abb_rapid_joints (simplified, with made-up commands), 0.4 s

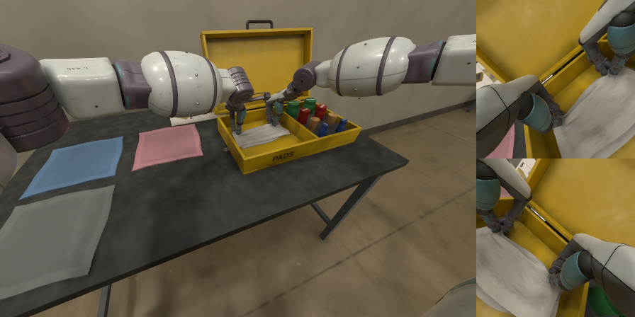R joints -25 118 48 90 95 -38 13, 845 -448 41, -1 0 -100, 97 23 -1, 0, tips 21 47 154, 30 66 156, 5 65 155. L joints 135 1 -104 77 66 -64 75, 838 -263 44, 0 -1 -100, -98 18 0, 0, tips 22 -47 154, 31 -66 156, 6 -66 151. Torso joints 278. Base. Head -22 42. Camera 256 -31 434, 69 -28 -67, -37 -93 0
T_ROB_R: MoveAbsJ [-25.3,118.4,47.5,90.2,95.5,-37.8,13.2], v10, fine, tool0;
T_ROB_R: g_MoveTo 0.0;
T_ROB_R: Set_thumb [20.7,46.8,153.9];
T_ROB_R: Set_index [30.5,66.1,155.5];
T_ROB_R: Set_middle [4.9,64.5,154.5];
T_ROB_L: MoveAbsJ [134.9,1.3,-104.4,77.4,65.5,-64.4,75.3], v10, fine, tool0;
T_ROB_L: g_MoveTo 0.0;
T_ROB_L: Set_thumb [22.4,-46.6,153.6];
T_ROB_L: Set_index [31.4,-65.7,155.9];
T_ROB_L: Set_middle [6.4,-65.6,151.1];
Set_torso [278.1];
Set_base [0.0,0.0,0.0];
Set_head [-22.0,42.1];

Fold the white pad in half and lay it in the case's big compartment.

T_ROB_R: MoveAbsJ [-26.0,119.0,47.6,89.4,95.9,-37.2,12.8], v20, fine, tool0;
T_ROB_R: g_MoveTo 0.4;
T_ROB_R: Set_thumb [26.4,84.9,136.3];
T_ROB_R: Set_index [28.2,40.9,143.5];
T_ROB_R: Set_middle [6.5,52.9,148.2];
T_ROB_L: MoveAbsJ [134.6,1.1,-104.4,76.6,65.2,-64.0,75.0], v20, fine, tool0;
T_ROB_L: Set_thumb [25.9,-82.9,137.4];
T_ROB_L: Set_index [28.0,-37.7,142.6];
T_ROB_L: Set_middle [6.8,-62.7,149.7];
Set_base [0.1,-0.1,0.0];
Set_head [-21.9,42.1];
